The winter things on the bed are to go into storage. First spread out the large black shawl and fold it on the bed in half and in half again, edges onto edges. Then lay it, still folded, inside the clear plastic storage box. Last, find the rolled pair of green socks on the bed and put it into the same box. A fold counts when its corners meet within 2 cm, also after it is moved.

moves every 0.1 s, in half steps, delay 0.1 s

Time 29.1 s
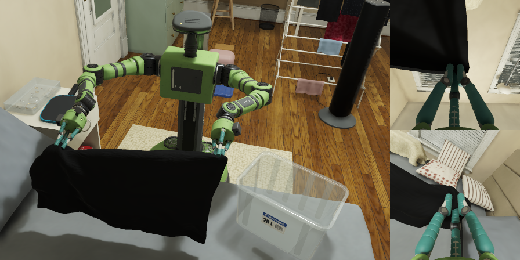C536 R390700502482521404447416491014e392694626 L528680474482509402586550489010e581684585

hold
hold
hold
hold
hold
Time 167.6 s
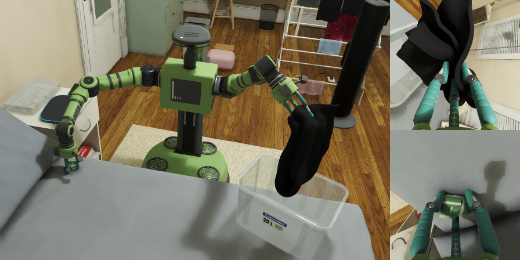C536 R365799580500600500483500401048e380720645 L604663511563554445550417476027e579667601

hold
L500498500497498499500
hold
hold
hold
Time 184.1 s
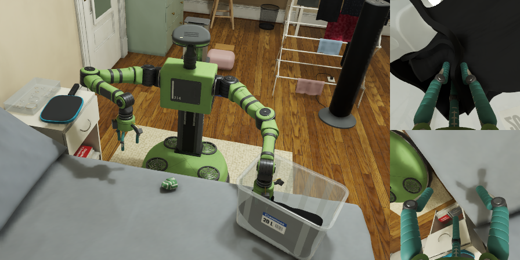C536 R433763588499600491483491402090e383705641 L587788517507600495584491447026e592718588

hold
hold
hold
L502510503
hold
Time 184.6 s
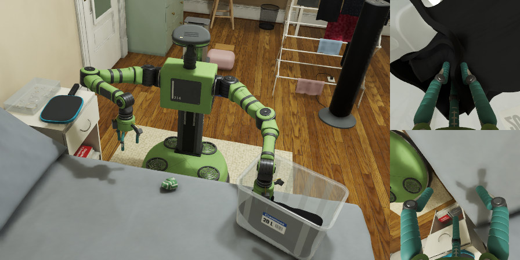C536 R433763588499600491483491402090e383705641 L587788517507600495584491447026e592718588

hold
hold
hold
hold
hold
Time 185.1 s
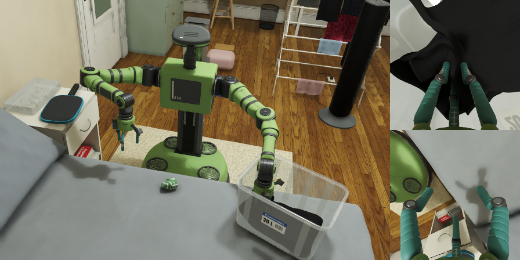C536 R433763588499600491483491402090e383705641 L587788517507600495584492447026e592718588

hold
hold
hold
hold
hold
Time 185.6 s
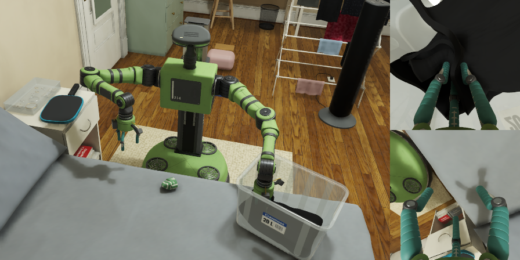C536 R433763588499600491483491402090e383705641 L587788517507600495584492447026e592718588

hold
hold
hold
hold
hold
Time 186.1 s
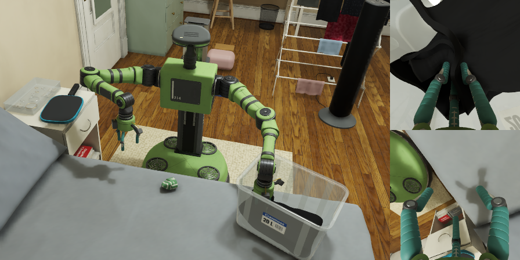C536 R433763588499600491483491402090e383705641 L587788517507600495584492447026e592718588

hold
hold
hold
hold
hold
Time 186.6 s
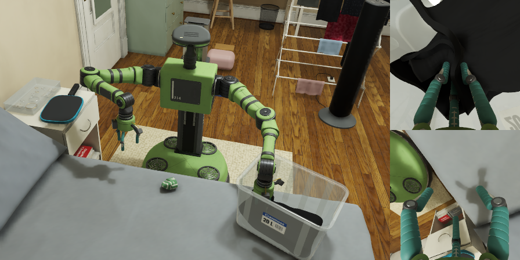C536 R433763588499600491483491402090e383705641 L587788517507600495584492447026e592718588

hold
hold
hold
hold
hold
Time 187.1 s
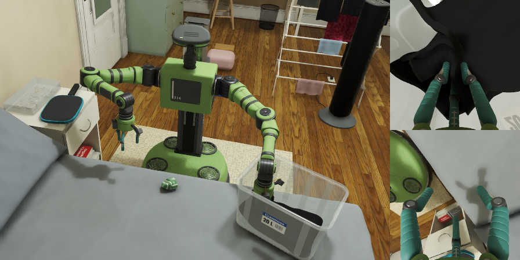C536 R433763588499600491483491402090e383705641 L587788517507600495584492447026e592718588

hold
hold
hold
hold
hold
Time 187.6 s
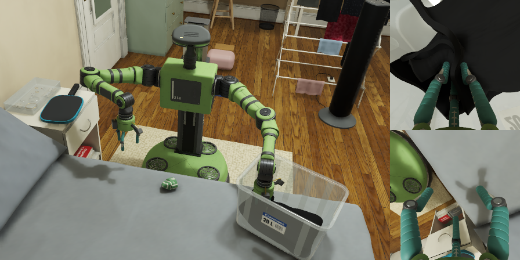C536 R433763588499600491483491402090e383705641 L587788517507600495584492447026e592718588

hold
hold
hold
hold
hold
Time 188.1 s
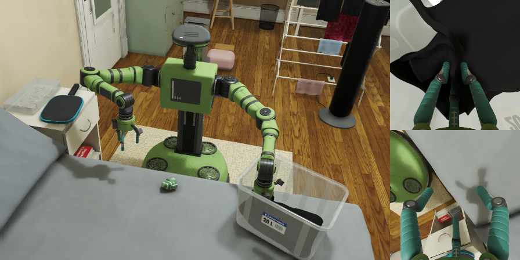C536 R433763588499600491483491402090e383705641 L587788517507600495584492447026e592718588

hold
hold
hold
hold
hold
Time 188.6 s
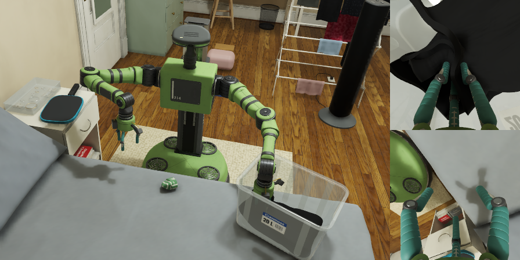C536 R433763588499600491483491402090e383705641 L587788517507600495584492447026e592718588

hold
hold
hold
L501504504504500502519
L499498506504500502540
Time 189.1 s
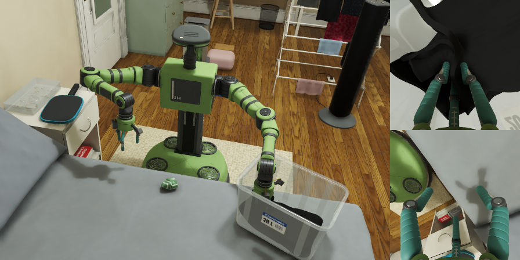C536 R433763588499600491483491402090e383705641 L587788517507600495584492447032e592718588

L499494506504500502538
L498490504503500505500
L494470506504500507500
L492448510506500508500
L495426513504504507500
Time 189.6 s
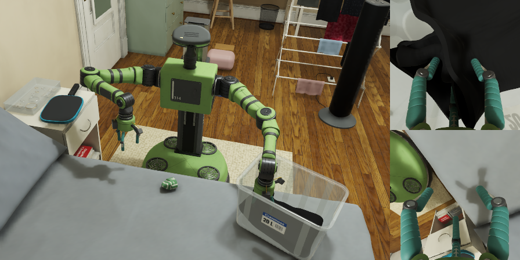C536 R433763588498600491483491402090e383705641 L587784518503600498584496447070e593717589

L498416516504510507500
L508412516502520503500
L514416514502528503507e514458510
L521430513503536501500
L524444510502540499512
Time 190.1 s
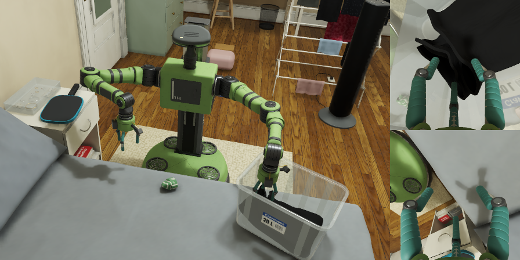C536 R433763588498600491483491402090e383705641 L588766521500600500576500435077e596709591

L524458508502544499500
L528466505500544500506
L528468505500542500500
L525472505500540500500
L519476504500532500500
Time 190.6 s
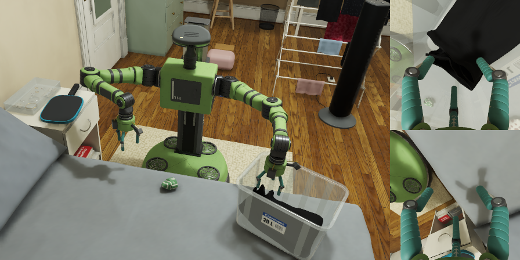C536 R433763588498600491484491402090e383705641 L594758523500600500551500414089e598706593

L514482503500524500500
hold
hold
hold
hold
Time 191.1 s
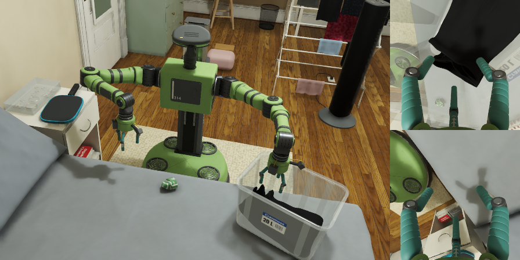C536 R433763588499600491484491402090e383705641 L596755523500600500542500409089e598705593

L503510505499516498504
L506518508499532496507
L508524512498546494500
L506526513498548494503
L506526513498548494500
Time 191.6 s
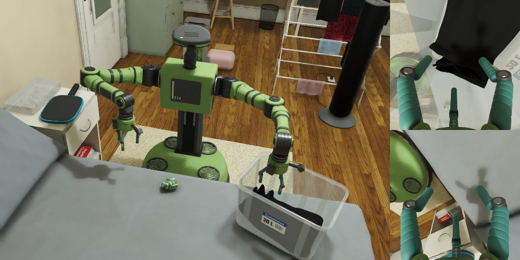C536 R433763588499600491484491402090e383705641 L597759525503600499521498402099e601706595

L507526514499548496503
L506526513499548496500e522504522
L508524512498546497500
L506516508498532497500
L503508505
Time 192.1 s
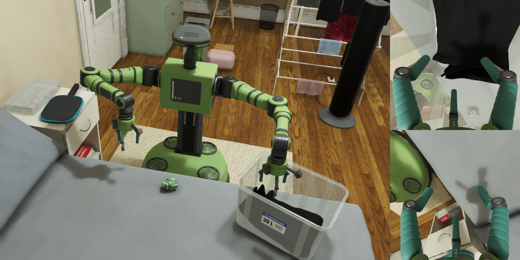C536 R433763588499600491483491402090e383705641 L598764527506600496488497401102e606708599

hold
hold
L500500500500500500500
L501500497500498500500
L502502489497486499500
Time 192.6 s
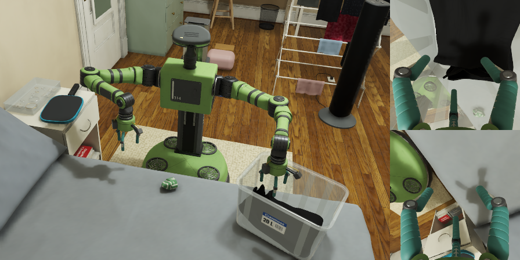C536 R433763588498600491483491402090e383705641 L598764528506600496486497401102e606708599

L504504478494470499500
L508506468492458498500
L508506466491454497500
L508506466491454497500
L507506464491454497500
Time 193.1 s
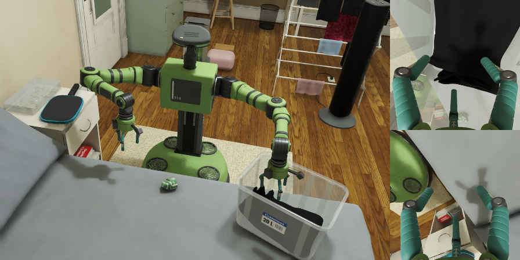C536 R433763588498600491483491402090e383705641 L600765522509599493513491401102e602709596

L508506466489454498500
L508508466489454498500
L508506466489456498500
L508506466491456497500
L507512467492456498500
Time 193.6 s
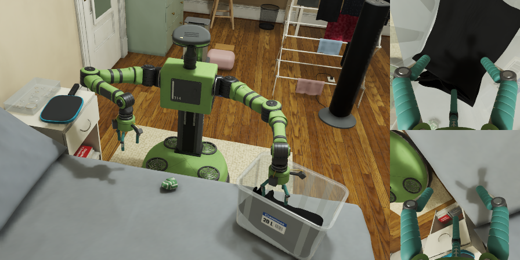C536 R433763588498600491483491402090e383705641 L601767514513598489545484412102e596710591

L509520470492454498500
L508536476490454499500
L508554483490456499500
L502570492491460501500
L496576501492464503500e501528497
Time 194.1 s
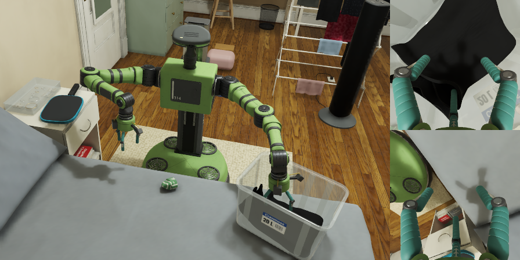C536 R433763588498600491484491402090e383705641 L603775510517598488571479432102e588715586

L485568510495474503500
L476554518498482504500
L468540524502492506500
L465530526
L460524527504500507500
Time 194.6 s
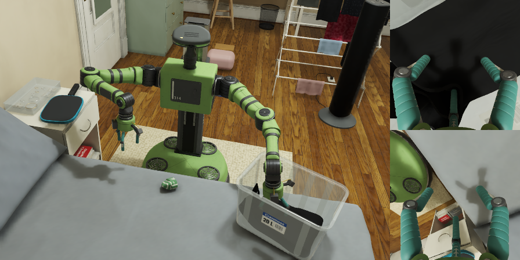C536 R433763588499600491483491402090e383705641 L598787513516598489580481443102e592718588

L463522527504500507500
L465518526506500508500
L468516524506500508500
L473512518
L483510514503500505500
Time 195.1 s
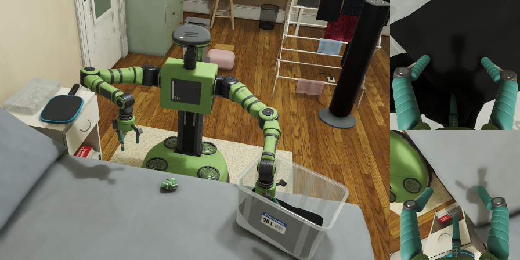C536 R433763588499600491483491402090e383705641 L590791518511599492580486442102e596719590

L491506508
hold
hold
hold
hold
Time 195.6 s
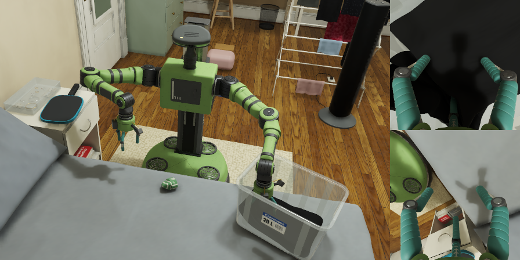C536 R433763588499600491483491402090e383705641 L589791519510599493581488442102e596719591

hold
hold
hold
hold
hold
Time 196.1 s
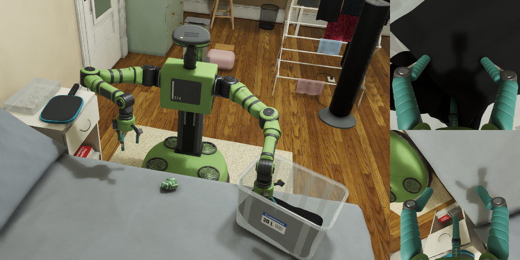C536 R433763588498600491483491402090e383705641 L589791519510599493581488442102e596719591

L505472497
L509444496501502502500
L516414492502508503500
L519406492504516502500
L519408492506528501500
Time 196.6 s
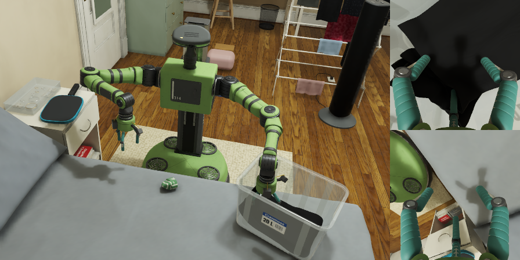C536 R433763588498600491483491402090e383705641 L591780518508599494578489439102e596715591

L518418495506536501500
L516438502506542501500e498472501
L513458508506546501500e507476510
L510478515504548499500
L510488518504548499497
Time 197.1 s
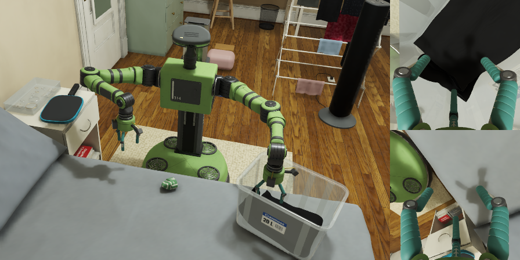C536 R433763588498600491483491402090e383705641 L595767519506600495556492418102e597709592

L508494519504548499500
L508494519506548501496
L506494520504548502500
L507496522503546501500
L509496520503546501500
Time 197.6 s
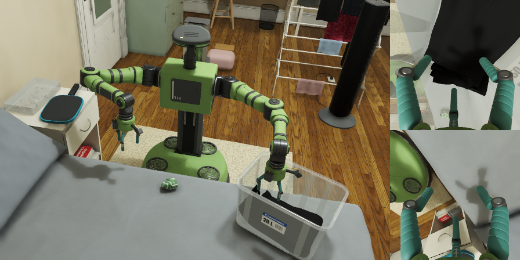C536 R433763588499600491483491402090e383705641 L596765523504600496524495403098e602709595

L508496519504546499500
L507494517504546499500
L507494517504542499497
L506496516503534501500
L505498511503524501500
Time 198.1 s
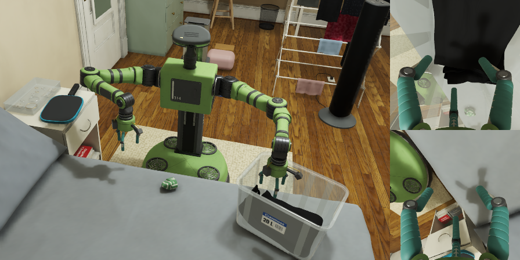C536 R433763588499600491483491402090e383705641 L598764527504600497492498400095e605709598

L502500506501514502500
hold
L500500500500502500500
L500500500
hold
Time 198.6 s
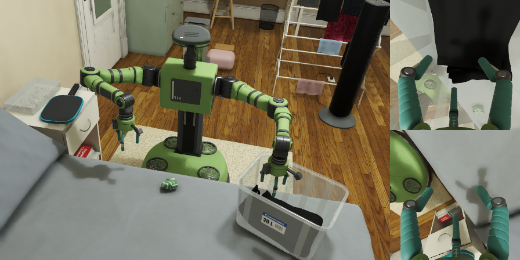C536 R433763588498600491483491402090e383705641 L598764528503600498486498401095e606709598

L498502497501500502490
L489512483503498505500
L477524465506496508485
L466532453508494509500
L465534451507492510500
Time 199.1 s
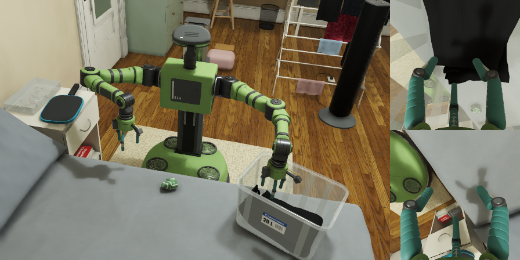C536 R433763588498600491483491402090e383705641 L595767523499600501487501401075e599711593

L475524466504494507500
hold
hold
L500498500500500500500
hold
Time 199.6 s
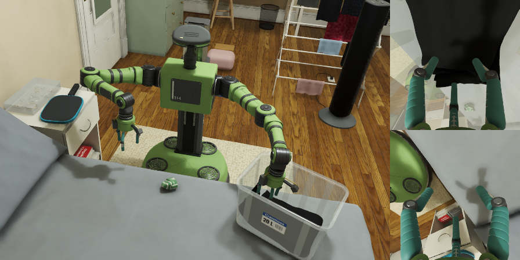C536 R433763588498600491484491402090e383705641 L592771519496600503490502401075e590713587

L499500498
hold
hold
L504512517502500503497
Re500502500 L509524535506500508495e544504526
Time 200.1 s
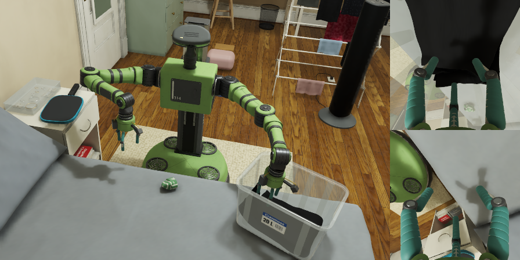C536 R433763588499600491483491402090e383705641 L592771519496600503490503401074e590713587

L516534549508500512500
L515536550508500512500
L507538539506500508500
L501540526503500505500
L497540514
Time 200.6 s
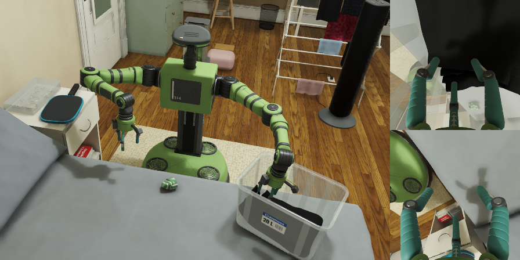C536 R433763588499600491483491402090e383706641 L594778528490599508489507401070e600716594

L497536507
L499532503
L502528499500500500496
L507524496498500497500
L507522493497500495500
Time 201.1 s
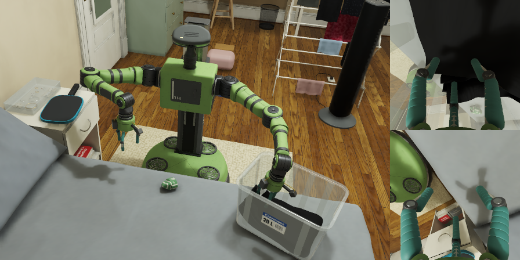C536 R433763588499600491483491402090e383706641 L594785529489599508490507401066e600719594

hold
L505508497498500497500
L502502499
hold
hold
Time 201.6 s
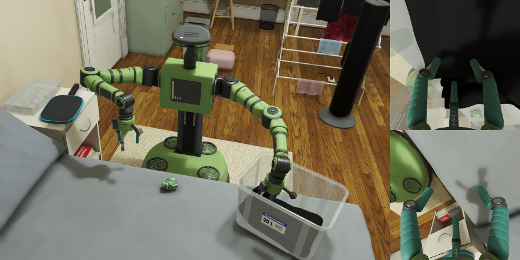C536 R433763588498600491483491402090e383706641 L595787528492599506490505401066e600720594

hold
hold
L498510501498500497497
L498520501496500493488
L501526502492500488500
